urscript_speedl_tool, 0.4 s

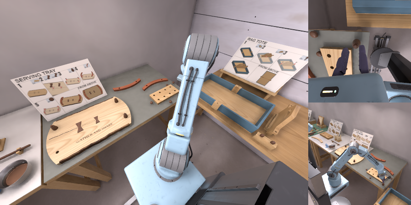R 264 531 653, 23 94 26, 77 -1 -64, 27. Base. Camera 616, 0 75 67, 100 0 0

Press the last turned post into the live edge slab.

speedl(in_tool([-0.014, -0.013, 0.041, 0.00, 0.00, 0.00]), a=5)
rq_move(182)
set_base([0.000, 0.000, 0.000])
